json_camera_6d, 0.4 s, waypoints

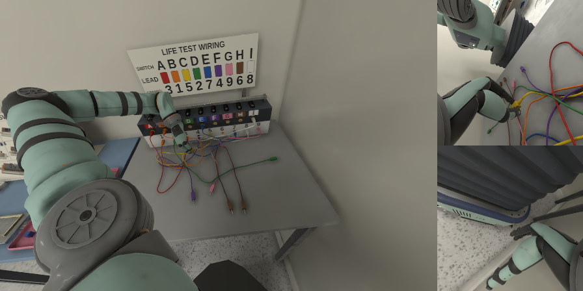R 315 882 432, 27 92 27, -18 -23 96, 81, tips 13 -10 103, 18 89 104, 3 90 105. L -115 18 582, 36 59 72, -39 -61 70, 2, tips 13 -29 104, 13 -49 105, 6 -38 52. Base. Head 41 37. Camera 1347, -10 -72 -68
{"right": {"position": [0.315, 0.882, 0.432], "rotation": [-0.945, 0.311, -0.101, -0.178, -0.229, 0.957], "gripper": 0.081, "thumb": [0.013, -0.010, 0.103], "index": [0.018, 0.089, 0.104], "middle": [0.003, 0.090, 0.105]}, "left": {"position": [-0.115, 0.018, 0.582], "rotation": [-0.849, 0.528, -0.010, -0.385, -0.606, 0.696], "gripper": 0.002, "thumb": [0.013, -0.029, 0.104], "index": [0.013, -0.049, 0.105], "middle": [0.006, -0.038, 0.052]}, "base": [0.000, 0.000, 0.000], "head": [0.712, 0.640]}

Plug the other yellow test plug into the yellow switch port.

{"right": {"position": [0.315, 0.882, 0.432], "rotation": [-0.945, 0.311, -0.101, -0.178, -0.229, 0.957], "gripper": 0.081, "thumb": [0.013, -0.010, 0.103], "index": [0.018, 0.089, 0.104], "middle": [0.003, 0.090, 0.105]}, "left": {"position": [-0.145, -0.010, 0.601], "rotation": [-0.581, 0.761, -0.290, -0.763, -0.384, 0.519], "gripper": 0.000, "thumb": [0.014, -0.037, 0.101], "index": [0.015, -0.041, 0.102], "middle": [0.006, -0.038, 0.053]}, "base": [0.000, 0.000, 0.000], "head": [0.711, 0.640]}
